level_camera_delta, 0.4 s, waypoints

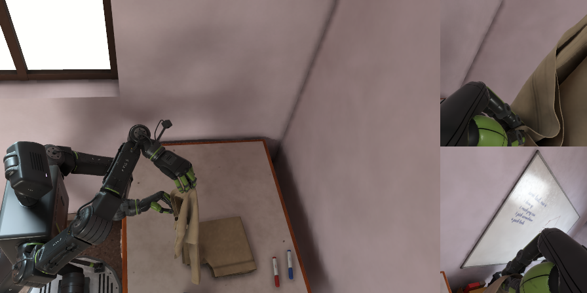R 39 1041 692, 48 84 -24, 68 -53 -51, 0, tips 15 39 125, 22 50 126, 9 52 127, -12 47 122, -28 49 110. L -3 1315 748, 91 24 -34, -41 38 -83, 0, tips 15 -39 125, 22 -51 126, 5 -49 126, -13 -47 122, -28 -49 109. Base. Camera 1673, 10 77 63, 99 -13 0

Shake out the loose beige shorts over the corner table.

R495502511498484500500t505540478i497477488m496486492r500500500l500500500 L494476546511511507500t505460478i497525488m500511494r500499500l500499500 B500500500
